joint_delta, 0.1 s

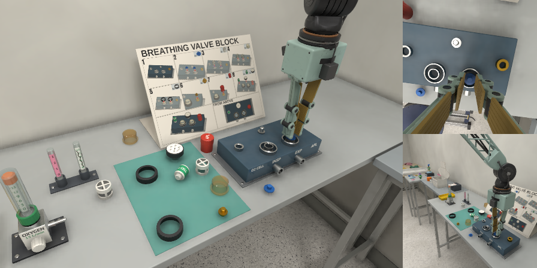R joints 29 44 91 0 45 -29, 776 -410 100, 0 0 -100, 0 -100 0, 23. Torso joints 145. Base. Camera 367 147 512, 70 -43 -57, -50 -86 4

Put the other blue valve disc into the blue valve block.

R490478534500488522511 B500500500
